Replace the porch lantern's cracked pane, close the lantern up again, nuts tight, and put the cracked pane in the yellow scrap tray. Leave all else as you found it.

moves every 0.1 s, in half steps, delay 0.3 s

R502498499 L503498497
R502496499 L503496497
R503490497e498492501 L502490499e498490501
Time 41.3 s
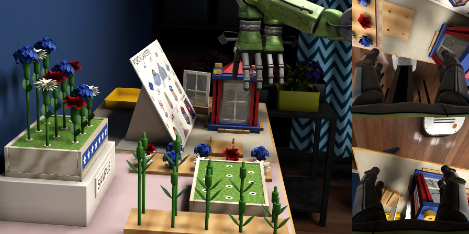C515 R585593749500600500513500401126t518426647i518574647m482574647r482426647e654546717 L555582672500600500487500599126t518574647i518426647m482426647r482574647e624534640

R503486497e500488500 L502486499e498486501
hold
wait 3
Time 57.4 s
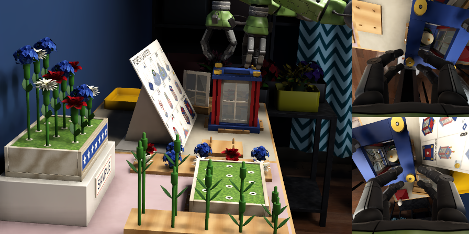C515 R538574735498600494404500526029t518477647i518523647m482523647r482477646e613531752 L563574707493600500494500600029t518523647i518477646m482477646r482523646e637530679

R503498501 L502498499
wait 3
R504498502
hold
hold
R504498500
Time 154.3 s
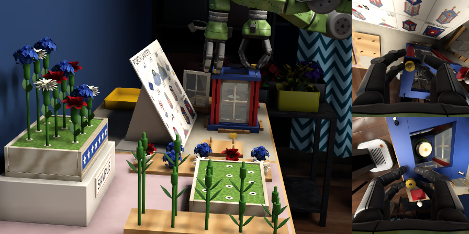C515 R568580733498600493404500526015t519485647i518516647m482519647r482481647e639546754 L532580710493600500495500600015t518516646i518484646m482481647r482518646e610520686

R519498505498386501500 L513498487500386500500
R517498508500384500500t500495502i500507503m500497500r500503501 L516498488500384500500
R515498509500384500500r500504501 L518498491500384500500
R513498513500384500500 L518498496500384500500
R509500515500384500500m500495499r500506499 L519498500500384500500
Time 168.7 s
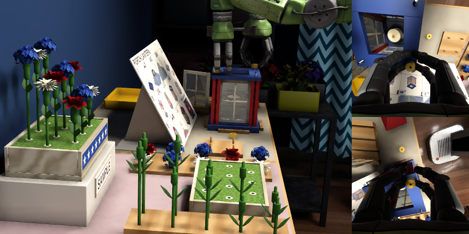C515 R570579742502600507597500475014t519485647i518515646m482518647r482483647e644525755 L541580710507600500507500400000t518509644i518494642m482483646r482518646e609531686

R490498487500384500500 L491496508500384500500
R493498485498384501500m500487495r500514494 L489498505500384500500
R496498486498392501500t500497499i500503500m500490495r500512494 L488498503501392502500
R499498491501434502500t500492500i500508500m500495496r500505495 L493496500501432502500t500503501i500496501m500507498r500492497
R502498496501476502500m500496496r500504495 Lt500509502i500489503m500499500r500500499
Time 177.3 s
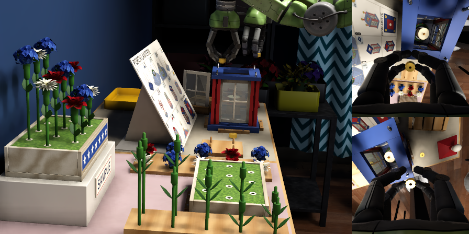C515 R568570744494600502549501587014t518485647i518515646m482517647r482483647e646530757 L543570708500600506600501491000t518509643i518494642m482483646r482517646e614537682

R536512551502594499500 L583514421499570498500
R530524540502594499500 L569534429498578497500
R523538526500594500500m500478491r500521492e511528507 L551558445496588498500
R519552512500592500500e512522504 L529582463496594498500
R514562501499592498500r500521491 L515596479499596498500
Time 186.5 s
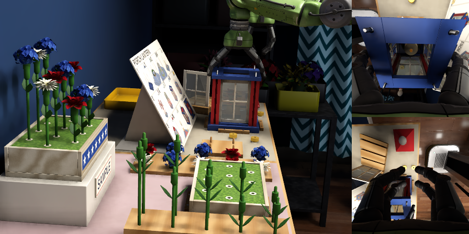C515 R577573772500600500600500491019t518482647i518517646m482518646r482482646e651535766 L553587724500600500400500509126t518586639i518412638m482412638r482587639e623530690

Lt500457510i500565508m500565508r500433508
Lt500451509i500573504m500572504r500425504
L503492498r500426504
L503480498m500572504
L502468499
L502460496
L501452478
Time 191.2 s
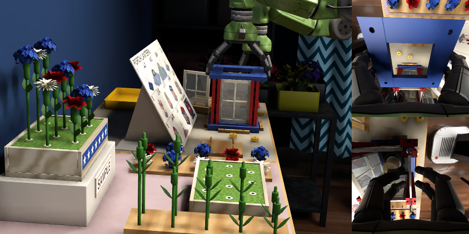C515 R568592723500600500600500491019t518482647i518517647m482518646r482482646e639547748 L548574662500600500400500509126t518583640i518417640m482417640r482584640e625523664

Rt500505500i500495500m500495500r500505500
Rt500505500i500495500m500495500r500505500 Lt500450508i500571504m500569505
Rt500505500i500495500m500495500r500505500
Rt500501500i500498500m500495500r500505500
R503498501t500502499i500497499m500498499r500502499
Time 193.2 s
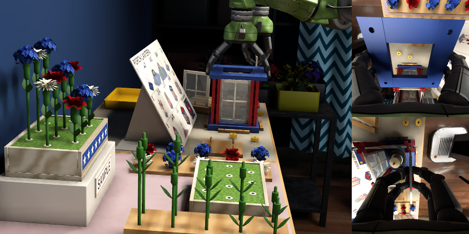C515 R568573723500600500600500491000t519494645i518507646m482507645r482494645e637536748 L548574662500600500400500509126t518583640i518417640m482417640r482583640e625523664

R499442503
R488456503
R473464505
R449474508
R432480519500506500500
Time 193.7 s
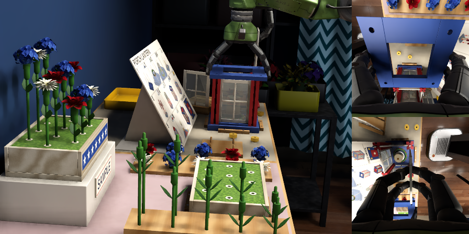C515 R568552723500600500600500491000t519494645i518507646m482507645r482494645e635517747 L548574662500600500400500509126t518583640i518417640m482417640r482583640e625523664

R449494550500524500500 L501498502
R479510584499542503500
R506522602499552503500
R523522606499556503500
R528524603500558500500
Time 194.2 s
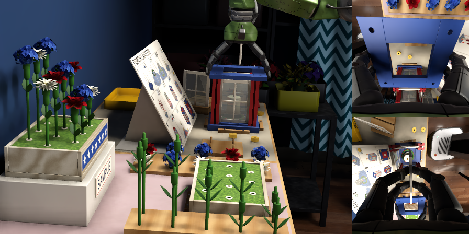C515 R555548728501600500599499484000t519494645i518507646m482507645r482494645e625512747 L547574662500600500400500509126t518583640i518417640m482417640r482583640e625523664

R524526600502556499500
R521528600502556499500
R521530600500556500500
R524528600500556500500
R524526600502556499500
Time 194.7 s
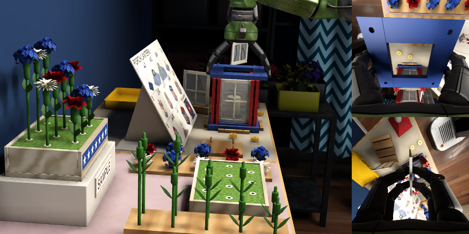C515 R559554755500600500578500437000t519494645i518507646m482507645r482494645e631520760 L548574662500600500400500509126t518583640i518417640m482417640r482583640e625522664

R526524599502556499500t500536472i500450452r500547456 Lt500449508m500568505r500428504
R526526599502554499500
R526528599502554499500
R524526600502556499500
R521526600501556502500
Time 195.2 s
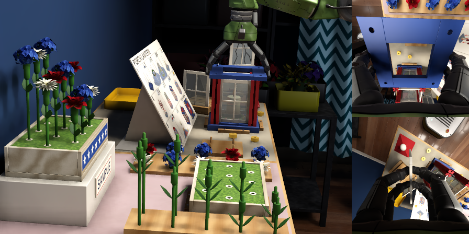C515 R565563785500600500530500405000t519494645i518507646m482507645r482494645e637529773 L548574662500600500400500509126t518583640i518417640m482417640r482583640e625522664

R523526599501556502500
R524522593502552499500
R522520585502546499500
R517516562501536502500
R512510539501524502500
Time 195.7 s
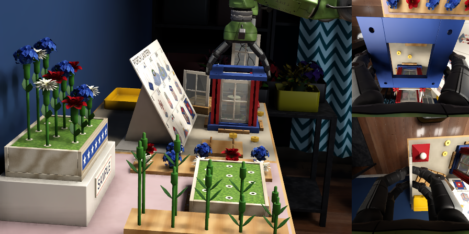C515 R570570809500600500484499401000t519494645i518507646m482507645r482494645e637535782 L548574662500600500400500509126t518583640i518417640m482417640r482583640e625523664

R506502517
R502498503502502499500
hold
Re511462491
hold
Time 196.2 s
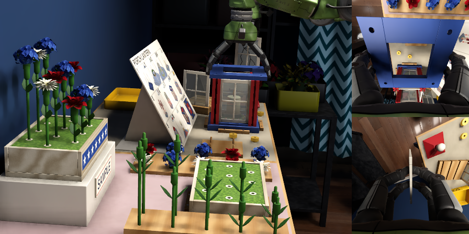C515 R574574825500600500456500410000t519494645i518507646m482507645r482494645e637539789 L548574662500600500400500509126t518582640i518416640m482416640r482583640e625523664

hold
Re511462491
Re513460494
R503496498
R504496495
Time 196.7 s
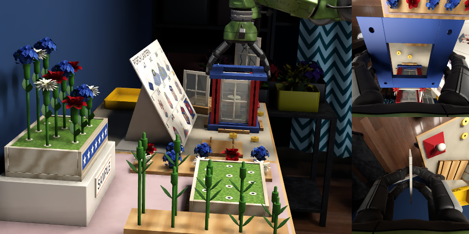C515 R574574824500600500456500410000t519494645i518507646m482507645r482494645e637539789 L548574662500600500400500509126t518582640i518416640m482416640r482583640e625522664

hold
hold
R502498499
hold
Lr500429504 B502500501
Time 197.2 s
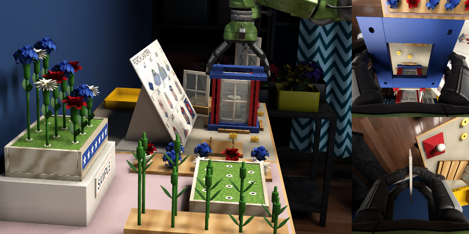C515 R574574824500600500456500410000t519494645i518507646m482507645r482494645e637539788 L548574662500600500400500509126t518582640i518416640m482416640r482583640e625522664

B506500504
B513499508
B521499513
B528499517
B534499521
B539499524
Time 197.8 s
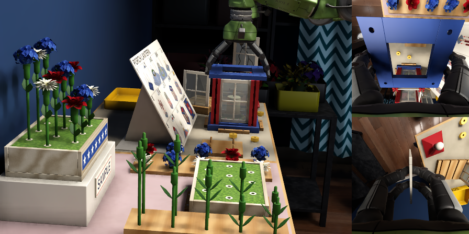C515 R571573823500600500457500410000t519494645i518507646m482507645r482494645e633539788 L546574661499600500400499507126t518582640i518416640m482416640r482583640e622523663

B544499527
B547499529
B550499531
B552499532
B552499532
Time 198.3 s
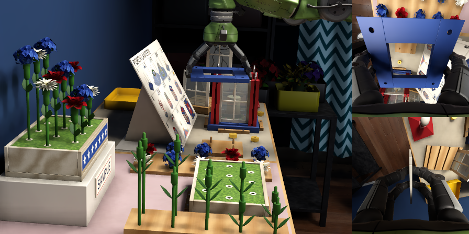C515 R542574814500600500465500406000t519494645i518507646m482507645r482494645e608539784 L531574650500600500400500499126t518582640i518416640m482416640r482583640e608522659

B552499532
B551499531
B549499530
Lt500449508m500569506r500430505 B545500528
B540500525
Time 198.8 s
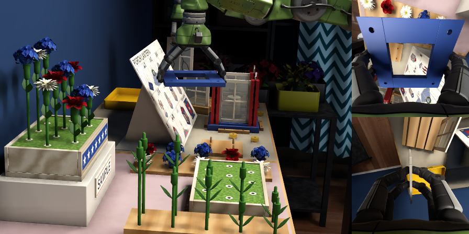C515 R503574797501600500476500403000t519494645i518507646m482507645r482494645e573539775 L512574633500600500401500487126t518582640i518416640m482416640r482583640e587523651

B535499522
B530499519
B524499515
B517499510
B509499506
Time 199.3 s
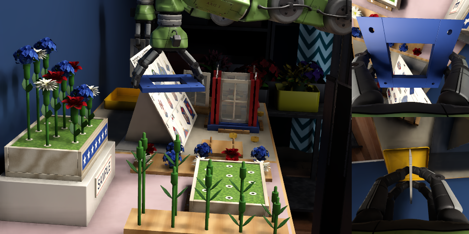C515 R473574778501600500486500401000t519494645i518507646m482507645r482494645e544539764 L497574616500600500403500477126t518582640i518416640m482416640r482583640e571522642

hold
hold
Ri500450451r500547457
hold
hold
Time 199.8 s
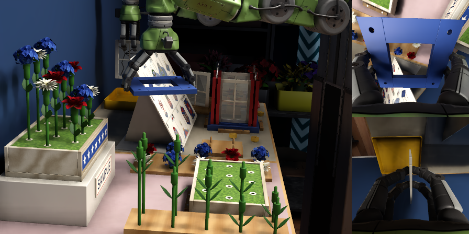C515 R462574772501600500490500401000t519494645i518507646m482507645r482494645e534539760 L493574611500600500403500474126t518582640i518416640m482416640r482583640e566523639

hold
hold
hold
hold
hold
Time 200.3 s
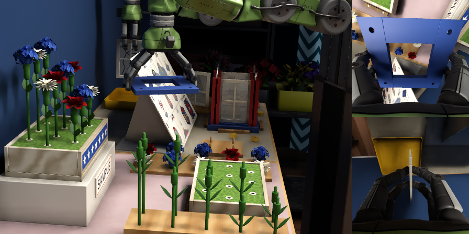C515 R463574772500600500490500401000t519494645i518507646m482507645r482494645e534539760 L493574611500600500403500474126t518582640i518416640m482416640r482583640e565522639

hold
hold
hold
hold
hold
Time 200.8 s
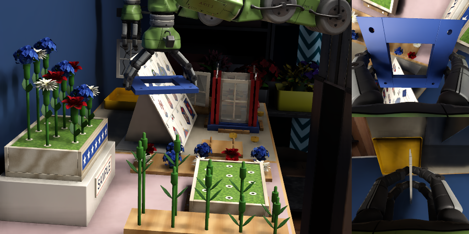C515 R463574772500600500490500401000t519494645i518507646m482507645r482494645e534539760 L494574611500600500403500474126t519582640i518416640m482416640r482583640e565523639

R504506501494500501500
R504516501488500502500e502506510
R503530504480500502500 Li500572504r500431505
R503540505474500503500
R502546508470500504500e507522525
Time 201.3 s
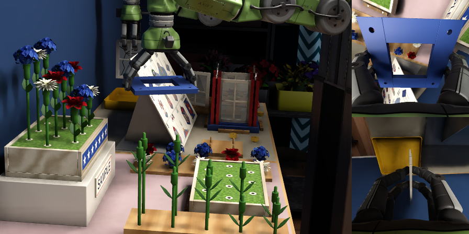C515 R463575772500600497490497401000t519494645i518507646m482507645r482494645e535539761 L494574611500600500403500474126t519582640i518416640m482416640r482583640e565522639

R501550506468502504500
R502556502472502504500
R504560497480500504500
R503554495490500502500
R503548493
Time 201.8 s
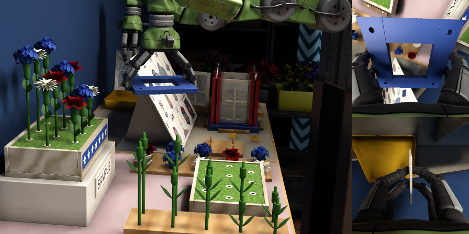C515 R463586772498597475490475404000t519494645i518507646m482507645r482494645e536544766 L493574611500600500403500474126t519582640i518416640m482416640r482583640e565522639

R502532491
R503520493500500502500t500529481i500457465m500460469r500539470
R504508497t500511495i500483492m500484493r500516493
R504502499t500499500i500500501m500500501r500500501
Rt500499500i500501500m500501500r500499500
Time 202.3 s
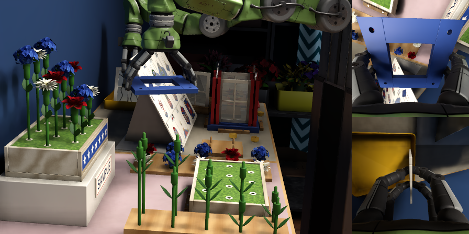C515 R463600771497594466490466407000t519494645i518507646m482507645r482494645e538550767 L493574611500600500403500474126t519582640i518416640m482416640r482583640e565522639

Rt500499499i500501499m500501499r500499499
R503496505t500499499i500502499m500501499r500499499
R503494514t500495499i500505499m500505499r500495499
R505498524t500487500i500513500m500513500r500487500
R506504531t500489501i500511501m500511501r500489501
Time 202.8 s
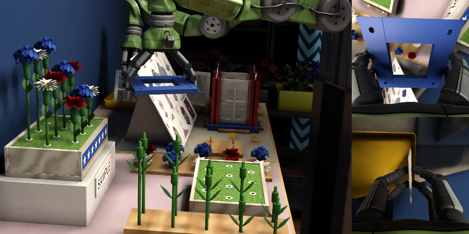C515 R463601771496594466490466407002t519491646i518510646m482510646r482491646e538551767 L494574611500600500403500474126t519582640i518416640m482416640r482583640e565522639

R508512537i500507501
R506520540
R506532538
R506538531 Lt500448508i500573504m500570505r500432505
R505542525
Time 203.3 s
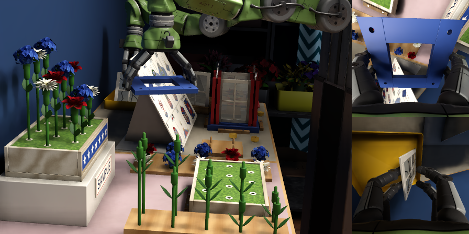C515 R463602778496594466490466407026t519479646i518521646m482521646r482480646e537550770 L494574611500600500403500474126t519582640i518416640m482416640r482583640e565522639

R504542520
R505540515
R505536513
R504532507
R503526505
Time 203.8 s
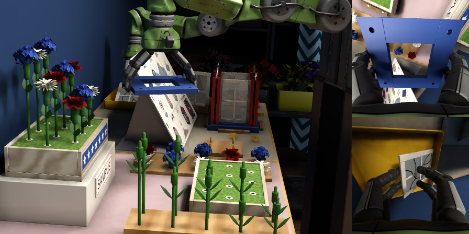C515 R464614786496594466490466407026t519479646i518521647m482521646r482479647e536550775 L493574611500600500403500474126t519583640i518417640m482417640r482583640e565522639

R505520503
R502512502t500497500i500503500m500503500r500497500
R503508504t500493500i500508500m500507500r500493500
R504502507t500493500i500508500m500507500
R504498509t500496500i500505500m500504500
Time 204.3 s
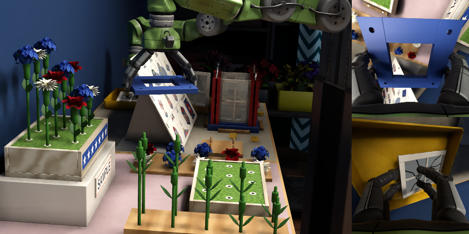C515 R464622788496594466490466407028t519478647i518522647m482522647r482479647e535550776 L493574611500600500403500474126t519583640i518417640m482417640r482583640e565522639

R504496509i500501500
R504498511i500499500
R504498509
R503498505t500501500
hold
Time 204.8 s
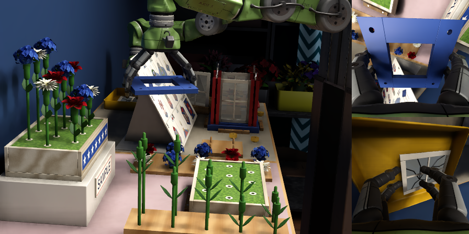C515 R465623791496594466490466407042t519471647i518529647m482528647r482472647e535549777 L494574611500600500403500474126t519583640i518417640m482417640r482583640e565522639

hold
hold
hold
hold
hold
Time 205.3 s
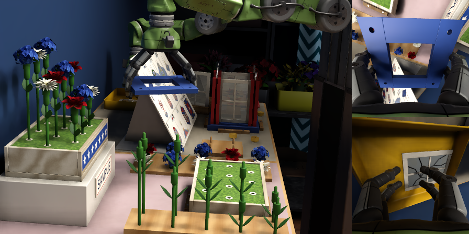C515 R465623792496594466490466407040t519472647i518528647m482528647r482472647e535548778 L493574611500600500403500474126t519583640i518417640m482417640r482583640e565522639

R504496497
hold
R502498498
hold
Lr500433506
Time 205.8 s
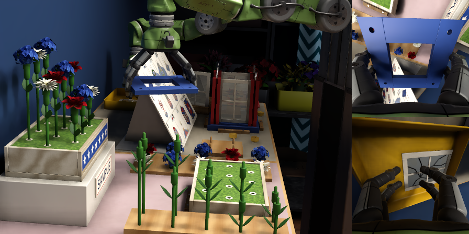C515 R465623792496594466490466407040t519472647i518528647m482528647r482472647e535549778 L493574611500600500403500474126t519583640i518417640m482417640r482583640e565522639

R504490499e494482501
R504478499
R502468500
R504464497
R502452498504500499500t500505500i500495500m500495500r500505500
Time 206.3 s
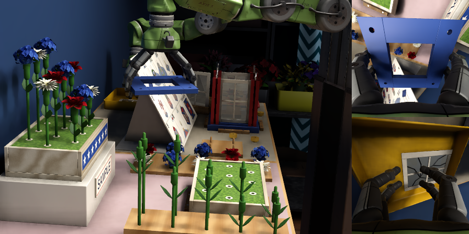C515 R465622792496594466490466407040t519472647i518528647m482528647r482472647e534547778 L493574611500600500403500474126t519583640i518417640m482417640r482583640e565521639

R504444497514500497500
R501434496524500497500t500505500i500495500m500495500r500505500
R503424493530500498500t500505500i500495500m500495500r500505500
R503420495530500496500t500501500i500498500m500498500r500502500
R501424496528500496500t500511496i500483494m500483494r500517494
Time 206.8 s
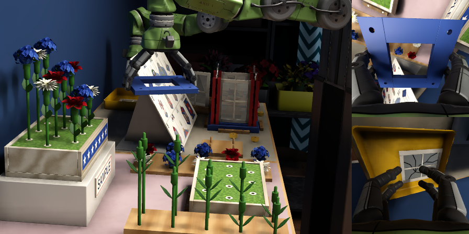C515 R465612792497595471490470405033t519476647i518525647m482525647r482475647e536547776 L493574611500600500403500474126t519583640i518417640m482417640r482583640e566521639

R501438496524500497500t500502500i500498500m500498500r500502500
R502458498516500497500t500508497i500488496m500488496r500512496
R502476500507500496500t500496502i500506503m500506503r500494503
R502490500r500495502
hold
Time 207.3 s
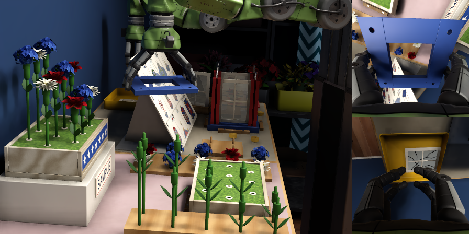C515 R465593791498600496489496401012t519485645i518513644m482513644r482487644e537545768 L494574611500600500403500474126t519583640i518417640m482417640r482583640e566521639

hold
Ri500501500m500501500
hold
B499500500
B493502497
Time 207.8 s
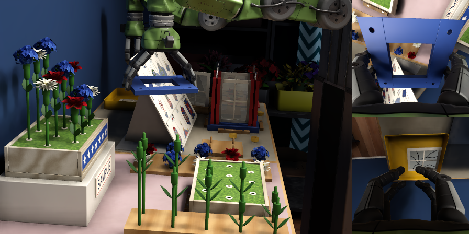C515 R465590791500600499489499401021t519481647i518519647m482519647r482482647e536544768 L493574611500600500403500474126t519583640i518417640m482417640r482583640e566521639

B481506491
R508496500500500502500 B467510484
B456514479
B448517475
B442518473
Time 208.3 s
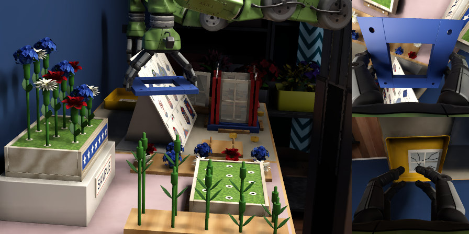C515 R468591793501600499488499401022t519481647i518519647m482519647r482481647e541544769 L494575612500600500403500475126t519583640i518417640m482417640r482583640e569521639

B442518472
B445518474
B452516477
B461512481
B472508486
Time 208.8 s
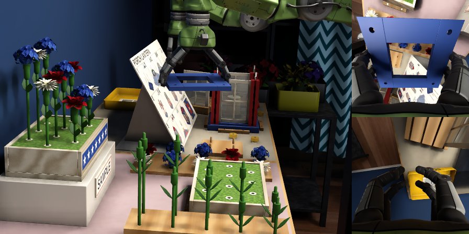C515 R508589805499600499479499402022t519481647i518519647m482519647r482481647e576544773 L518573622499600500401499484126t519583640i518417640m482417640r482583640e592521642

B486504493
R496502501
Lt499447508i501573504m501570505r501434506
hold
hold
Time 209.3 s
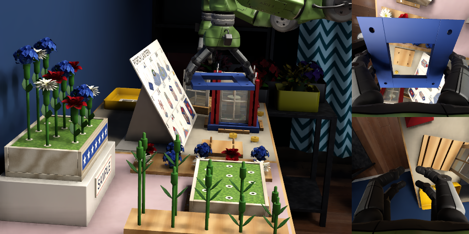C515 R534589810499600500473499404022t519481647i518519647m482519647r482481647e600544775 L532574627499600500400499490126t519583640i518417640m482417640r482583640e606521643

hold
hold
hold
hold
hold
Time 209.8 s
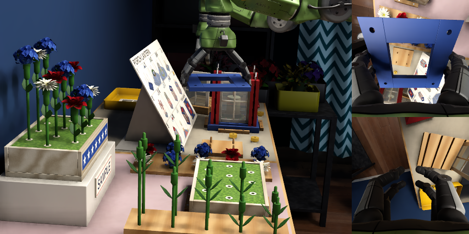C515 R532590810500600499473499404022t519481647i518519647m482519647r482481647e599544775 L530574627500600500400500491126t518583640i518417640m482417640r482583640e607521643

hold
hold
hold
hold
hold
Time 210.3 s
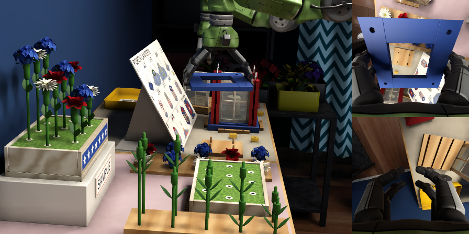C515 R532590810500600500473499404022t519481647i518519647m482519647r482481647e599544775 L531574627500600500400500490126t518583641i518417640m482417640r482583640e606521643

L504498499
R500496489
R497492469500502500500
R492486445500506500500
R489480421500508500500
